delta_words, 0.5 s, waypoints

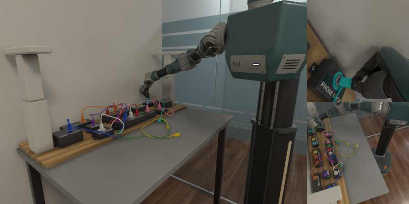R -48 307 1462, 37 80 48, -79 -1 61, 0, tips 13 43 125, 16 53 126, 7 44 67, -10 41 59, -21 41 54. Base. Camera 402, 0 23 97, 100 1 0

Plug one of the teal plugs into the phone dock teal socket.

R right 6 down 9 near 1 tipnear 1t503516494i504479491m500501496r500502497l500501498 B500500500
